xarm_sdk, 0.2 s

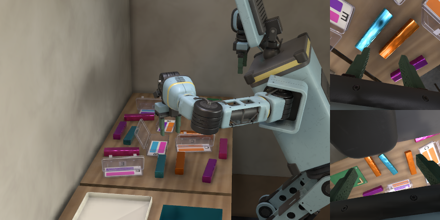R 259 -149 323, 0 0 -100, 0 100 0, 110. L 472 275 162, -1 0 -100, -75 -66 0, 55. Base. Camera -27 1970 950, 27 -89 -37, -96 -29 0
right.set_servo_cartesian([259.1, -149.4, 322.8, 179.9, 0.0, 180.0])
right.set_gripper_position(850)
left.set_servo_cartesian([472.2, 274.5, 162.4, 179.8, 0.3, -48.7])
left.set_gripper_position(427)
base.move(0.0, 0.0, 0.0)

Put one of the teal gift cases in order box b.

right.set_servo_cartesian([259.1, -149.2, 322.9, 180.0, 0.0, 180.0])
left.set_servo_cartesian([479.3, 295.5, 149.4, 179.8, 0.3, -58.2])
